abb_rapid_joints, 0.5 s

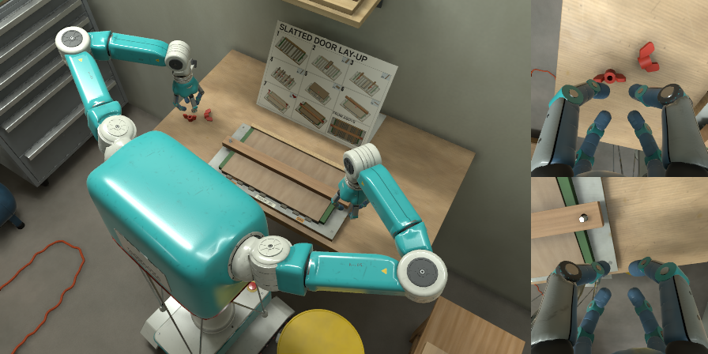R joints 83 84 -60 129 -74 93 20, 357 -295 936, 0 0 -100, -71 -70 0, 32, tips 0 -23 123, 22 0 123, 0 23 123, -23 0 123. L joints 86 94 -79 129 -80 80 35, 360 353 885, 1 0 -100, 95 -30 1, 32, tips 0 23 123, 23 0 123, 0 -23 123, -23 0 123. Torso joints 332. Base. Camera -226 -539 2005, 40 38 -84, 66 -75 -3
T_ROB_R: MoveAbsJ [82.5,83.9,-60.0,128.8,-73.6,92.6,20.1], vmax, fine, tool0;
T_ROB_R: g_MoveTo 31.9;
T_ROB_R: Set_thumb [0.0,-22.6,123.1];
T_ROB_R: Set_index [22.2,0.0,123.1];
T_ROB_R: Set_middle [0.0,22.8,123.1];
T_ROB_R: Set_ring [-22.8,0.0,122.9];
T_ROB_L: MoveAbsJ [85.9,93.9,-78.6,128.9,-79.5,79.9,35.2], vmax, fine, tool0;
T_ROB_L: g_MoveTo 31.8;
T_ROB_L: Set_thumb [0.0,22.5,122.8];
T_ROB_L: Set_index [22.9,0.0,123.1];
T_ROB_L: Set_middle [0.0,-22.7,123.1];
T_ROB_L: Set_ring [-22.5,0.0,123.1];
Set_torso [332.3];
Set_base [0.0,0.0,0.0];

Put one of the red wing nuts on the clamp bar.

T_ROB_R: MoveAbsJ [82.5,83.9,-60.0,128.8,-73.6,92.6,20.2], vmax, fine, tool0;
T_ROB_R: g_MoveTo 32.2;
T_ROB_R: Set_thumb [0.0,-22.6,123.6];
T_ROB_R: Set_index [22.6,0.0,123.3];
T_ROB_R: Set_middle [0.0,23.1,123.2];
T_ROB_R: Set_ring [-22.9,0.0,123.7];
T_ROB_L: MoveAbsJ [82.7,96.1,-79.8,128.8,-81.8,77.1,32.9], vmax, fine, tool0;
T_ROB_L: g_MoveTo 31.9;
T_ROB_L: Set_thumb [0.0,22.9,122.8];
T_ROB_L: Set_index [23.4,0.0,123.2];
T_ROB_L: Set_middle [0.0,-22.8,123.0];
T_ROB_L: Set_ring [-22.6,0.0,123.1];
Set_base [0.1,0.0,0.0];
